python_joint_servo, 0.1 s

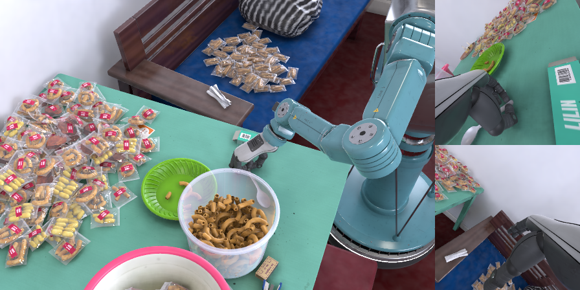R joints 111 8 -77 88 61 -97 75, 567 25 281, 0 0 -100, 100 0 0, 96, tips 15 -12 123, 21 106 124, 4 106 125. L joints 20 87 -43 128 23 -68 103, 406 443 -4, 0 0 -100, -75 -66 -1, 0, tips 17 -36 106, 18 -57 108, 6 -44 74. Torso joints 207. Camera 160 1269 1085, 25 -61 -75, -93 -38 1
right.servo_j([1.936, 0.133, -1.347, 1.532, 1.065, -1.685, 1.313])
right.gripper.move(0.096)
right.move_thumb(0.015, -0.012, 0.123)
right.move_index(0.021, 0.106, 0.124)
right.move_middle(0.004, 0.106, 0.125)
left.servo_j([0.357, 1.510, -0.756, 2.226, 0.404, -1.195, 1.804])
left.gripper.move(0.000)
left.move_thumb(0.017, -0.036, 0.106)
left.move_index(0.018, -0.057, 0.108)
left.move_middle(0.006, -0.044, 0.074)
torso.move(0.207)

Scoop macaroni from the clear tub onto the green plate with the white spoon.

right.servo_j([1.937, 0.132, -1.347, 1.530, 1.065, -1.685, 1.312])
left.servo_j([0.357, 1.512, -0.757, 2.230, 0.412, -1.197, 1.803])
left.move_thumb(0.017, -0.035, 0.106)
left.move_index(0.018, -0.056, 0.108)
